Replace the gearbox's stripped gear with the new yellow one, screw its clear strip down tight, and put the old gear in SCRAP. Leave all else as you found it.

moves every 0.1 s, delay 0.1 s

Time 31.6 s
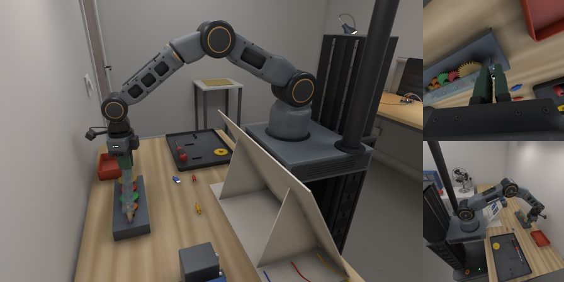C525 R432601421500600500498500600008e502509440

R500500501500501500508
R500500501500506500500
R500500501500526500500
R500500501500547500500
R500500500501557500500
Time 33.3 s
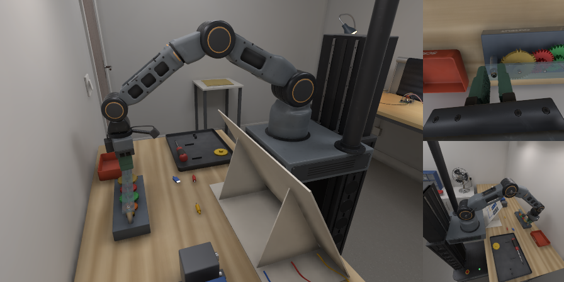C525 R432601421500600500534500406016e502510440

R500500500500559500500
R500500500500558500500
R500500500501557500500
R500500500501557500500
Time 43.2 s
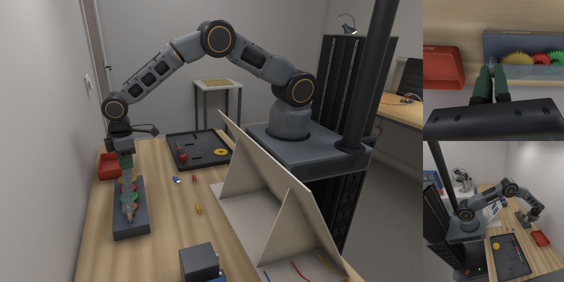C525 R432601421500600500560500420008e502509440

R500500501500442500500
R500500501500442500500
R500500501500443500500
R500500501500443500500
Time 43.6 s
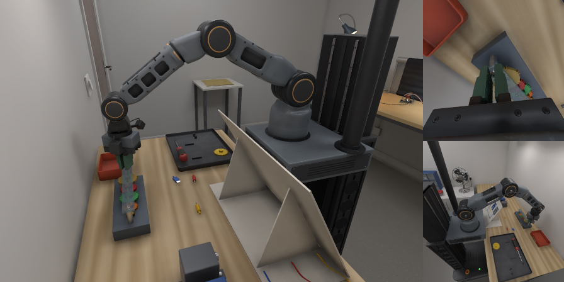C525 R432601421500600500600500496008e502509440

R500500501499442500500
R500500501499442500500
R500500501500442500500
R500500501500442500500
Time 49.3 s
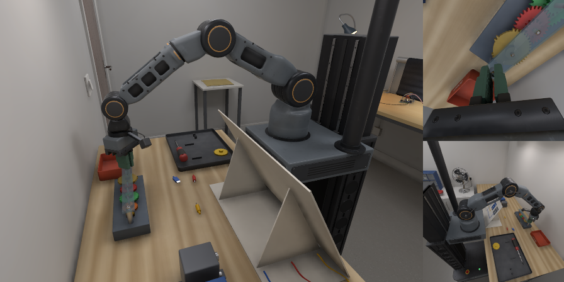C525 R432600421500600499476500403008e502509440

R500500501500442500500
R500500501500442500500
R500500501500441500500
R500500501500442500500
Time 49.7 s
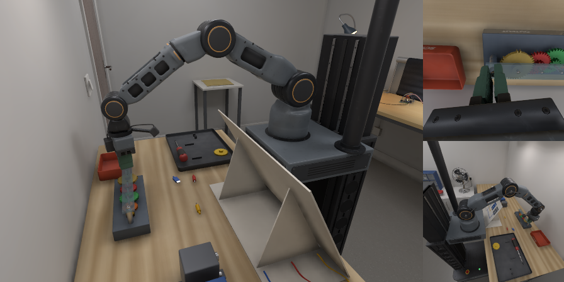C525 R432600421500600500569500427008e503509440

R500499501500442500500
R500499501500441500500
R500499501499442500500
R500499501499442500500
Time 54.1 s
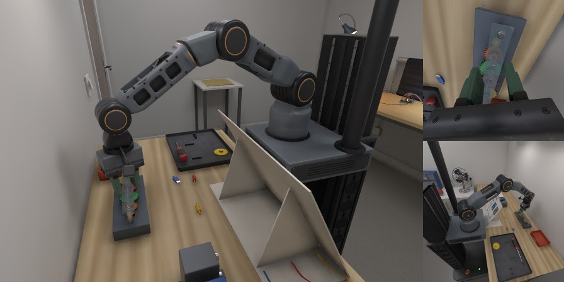C525 R444595385500600500417500444037e509509424

R505499483500554500500
R505500484500554500500
R505500485500552500500
R505500486500545500500
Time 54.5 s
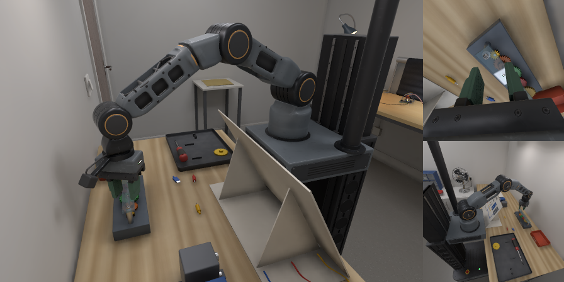C525 R446595377500600500403500523037e510511420

R503500490501533500500
R502500494500521500500
R501500497500510500500
hold
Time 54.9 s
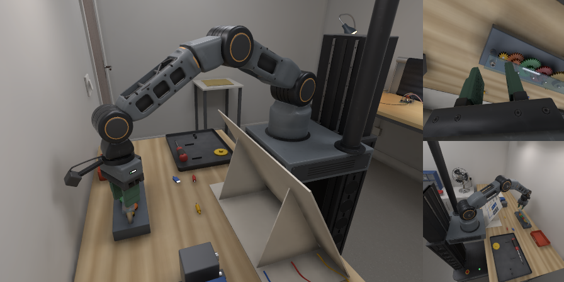C525 R448595373500600500422500563037e511513418

R500500500500500500500
hold
R500501501500500500480
R499506500
R499512500
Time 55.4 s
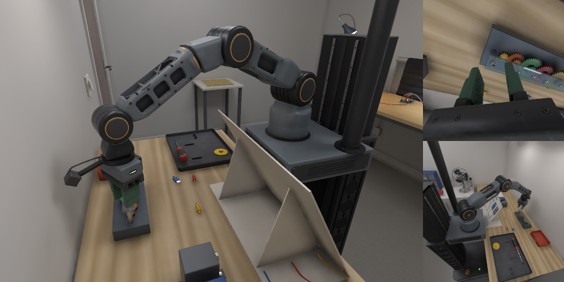C525 R448596373500600500423500563037e511513418

R499513500
R500512500
R500507500
hold
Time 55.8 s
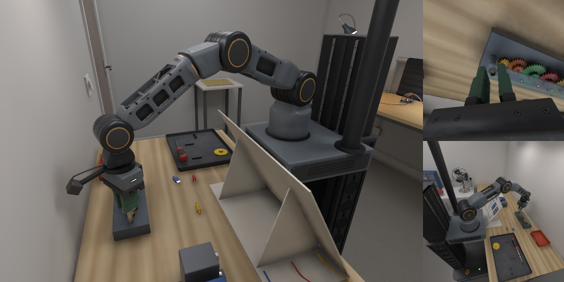C525 R447601373500600500423500563017e510516417

hold
hold
R500500500500500500484
R500500500500495500500
R500500500500476500500
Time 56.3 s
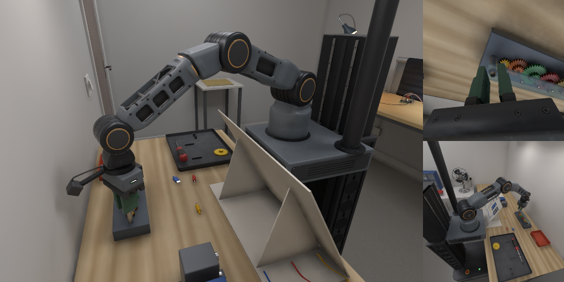C525 R447601373500600500422500563017e510516417

R500500500499456500500
R500500500499448500500
R499500501500447500500
R500500500500446500500
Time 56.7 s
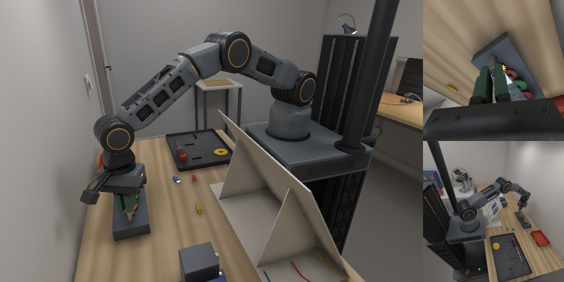C525 R447601373500600500400500503008e510516417

R500500500500446500500
R500500500500446500500
R500500500499445500500
R500500501499445500500
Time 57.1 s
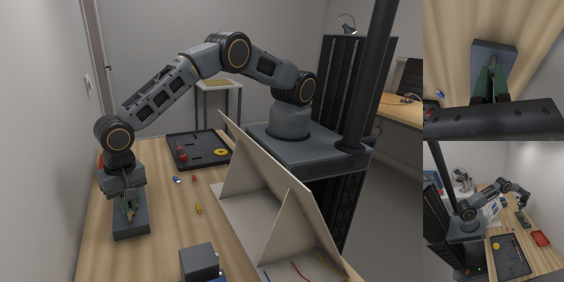C525 R447601373500600500431500428008e510516417

R500500501500446500500
R500500501500447500500
R500500501500446500500
R500500501500446500500
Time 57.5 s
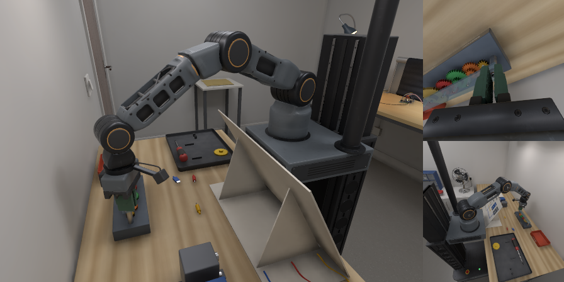C525 R447601373500600500505500400008e510516417

R500500501500445500500
R500500501500445500500
R500500501500446500500
R500500501500445500500
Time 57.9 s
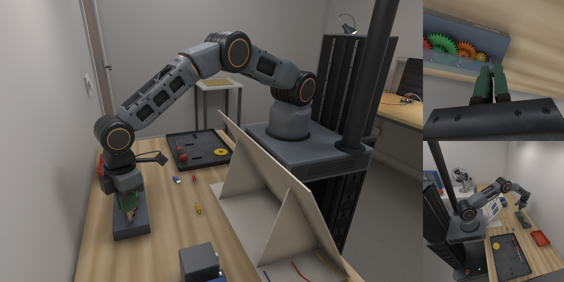C525 R447601373500600500584500445008e510516417

R500500501500445500500
R500500501500445500500
R500500501500446500500
R499500501500446500500
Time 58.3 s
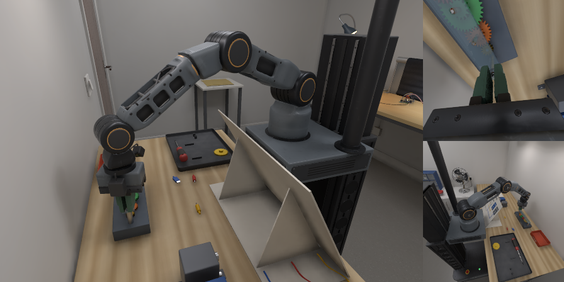C525 R447601373500600500599500514008e510516417

R499500501500445500500
R499500501500446500500
R499500501500446500500
R499500501500446500500
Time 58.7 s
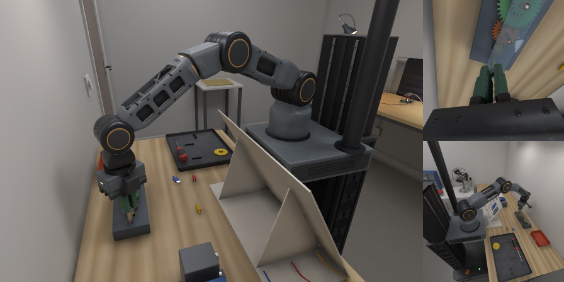C525 R447601373500600500547500588008e510516417

R499500501500450500500
R499501501500469500500
R499501500500490500500
hold
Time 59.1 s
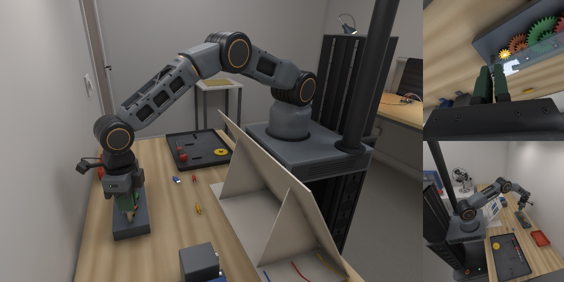C525 R447601373500600500501500600008e510516417

hold
R500500500500500500500
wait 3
R499500501500501500510
R499501501500506500508
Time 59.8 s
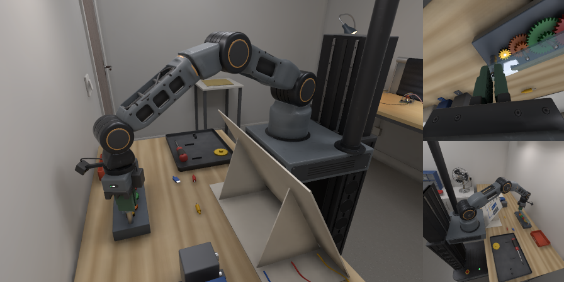C525 R447601373500600500500500600008e510516417

R499501501500526501500
R500500500500547501500
R500499499500557500500
R500500500500559500500
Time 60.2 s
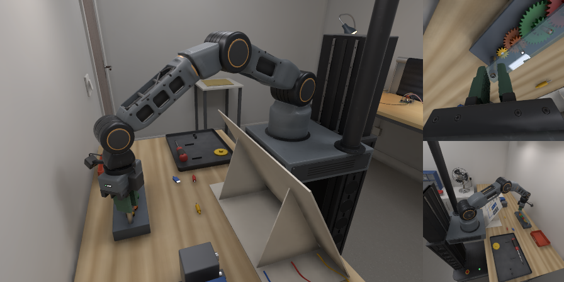C525 R447601373499600500537500593016e510516417

R500500501501559500500
R500499500501559500500
R500500499500559500500
R500501500500559500500
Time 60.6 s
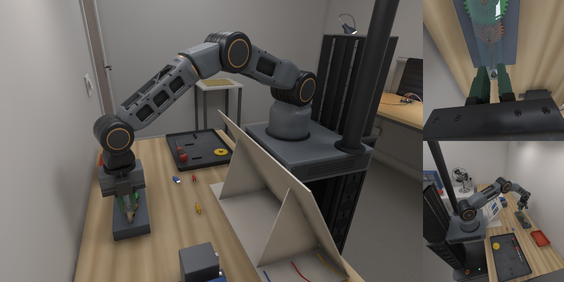C525 R447601373500600500596500528016e510516417

R500500501500559500500
R500500500500559500500
R500500500501558500500
R500500500501558500500
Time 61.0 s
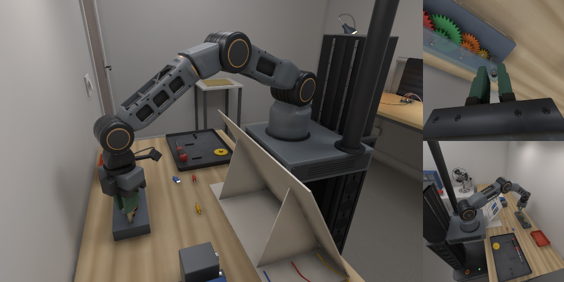C525 R447601373500600500575500434016e510516417

R500499500500559500500
R500499500500559500500
R500500500500560500500
R500501500501559500500
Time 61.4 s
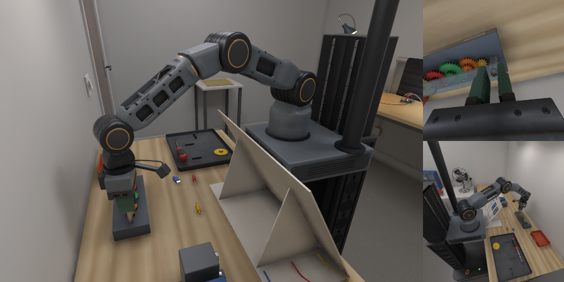C525 R447601373500600500507500400016e510516417

R500500500501558500500
R500500500500558501500
R500500500500558501500
R500499500500559500500
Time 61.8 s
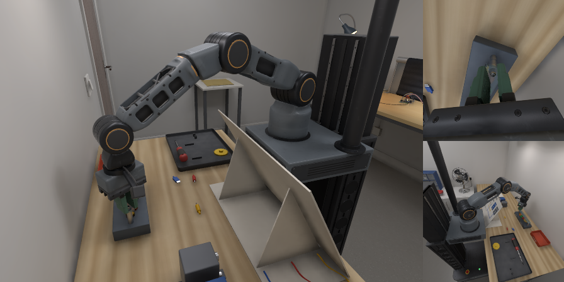C525 R447601373500600500426500433016e510516417

R500500500500559500500
R500500500500558500500
R500500500501559500500
R500500500501555500500
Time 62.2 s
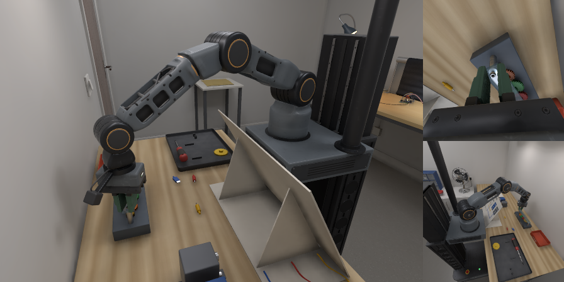C525 R447601373500600500401500515016e510516417

R500500500500534500500
R500500500500512500500
hold
R500500500
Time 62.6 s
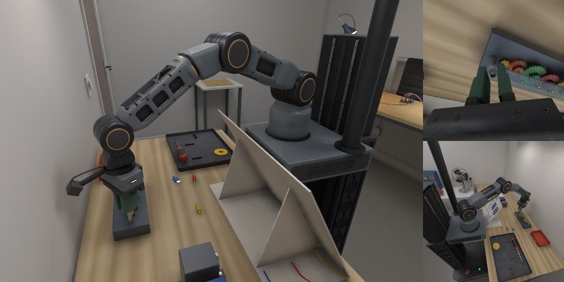C525 R447601373500600500423500564016e510516417

R500499500500499500491
hold
R500500500500495500500
R500500500500476500500
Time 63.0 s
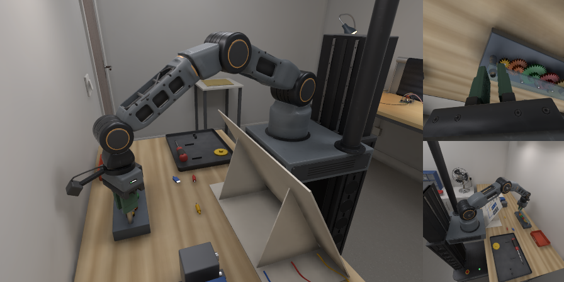C525 R447601373500600500423500563016e510516417

R500500501499456500500
R500500501499448500500
R500500501500446500500
R500500501500445500497
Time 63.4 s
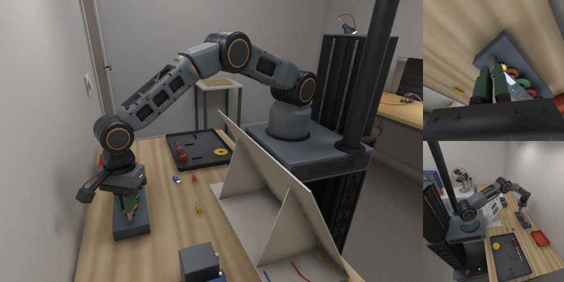C525 R447601373500600499401500513008e510516417

R499500501500445500500
R499500501500445500500
R499500501500446500500
R499500501500446500500
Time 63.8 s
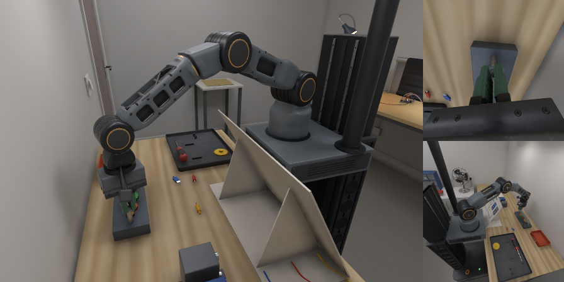C525 R447601373500600500424500435008e510516417

R499500501499446500500
R499500501499445500500
R499500501500446500500
R499500501500446500500
